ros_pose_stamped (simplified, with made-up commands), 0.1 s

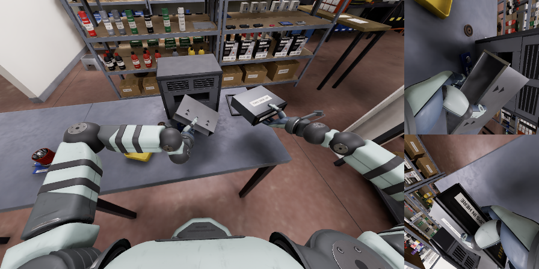R 567 -300 182, 85 44 29, 24 16 -96, 47, tips 13 25 103, 25 85 105, 4 85 105, -11 85 103. L 546 18 133, 85 -49 16, -36 -34 87, 48, tips 12 -12 104, 17 -72 105, 3 -73 105, -11 -74 102. Base. Camera 133 -5 569, 61 -2 -79, -4 -100 0
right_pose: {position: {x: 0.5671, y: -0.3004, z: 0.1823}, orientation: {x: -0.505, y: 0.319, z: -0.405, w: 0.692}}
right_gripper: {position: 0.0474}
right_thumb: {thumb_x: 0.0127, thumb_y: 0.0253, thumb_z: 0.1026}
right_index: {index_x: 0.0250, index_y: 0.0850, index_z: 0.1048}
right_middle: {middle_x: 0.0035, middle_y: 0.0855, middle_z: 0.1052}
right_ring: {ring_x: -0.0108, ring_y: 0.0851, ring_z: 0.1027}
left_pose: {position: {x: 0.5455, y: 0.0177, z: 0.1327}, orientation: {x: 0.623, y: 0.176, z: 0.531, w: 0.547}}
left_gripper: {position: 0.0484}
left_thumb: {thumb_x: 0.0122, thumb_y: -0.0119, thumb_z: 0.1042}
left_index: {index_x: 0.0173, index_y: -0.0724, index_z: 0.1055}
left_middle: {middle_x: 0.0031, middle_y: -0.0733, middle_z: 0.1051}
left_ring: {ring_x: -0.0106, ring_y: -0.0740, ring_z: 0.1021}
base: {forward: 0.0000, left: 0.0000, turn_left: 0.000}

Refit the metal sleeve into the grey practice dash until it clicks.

right_pose: {position: {x: 0.5667, y: -0.3007, z: 0.1865}, orientation: {x: -0.496, y: 0.314, z: -0.408, w: 0.699}}
right_gripper: {position: 0.0319}
right_thumb: {thumb_x: 0.0166, thumb_y: 0.0569, thumb_z: 0.0858}
right_index: {index_x: 0.0242, index_y: 0.0670, index_z: 0.1074}
right_middle: {middle_x: 0.0029, middle_y: 0.0674, middle_z: 0.1053}
right_ring: {ring_x: -0.0109, ring_y: 0.0719, ring_z: 0.1043}
left_pose: {position: {x: 0.5587, y: 0.0176, z: 0.1336}, orientation: {x: 0.581, y: 0.296, z: 0.524, w: 0.548}}
left_gripper: {position: 0.0338}
left_thumb: {thumb_x: 0.0144, thumb_y: -0.0467, thumb_z: 0.0933}
left_index: {index_x: 0.0173, index_y: -0.0484, index_z: 0.1015}
left_middle: {middle_x: 0.0033, middle_y: -0.0611, middle_z: 0.1032}
left_ring: {ring_x: -0.0097, ring_y: -0.0689, ring_z: 0.1012}
base: {forward: -0.0001, left: 0.0000, turn_left: 0.000}
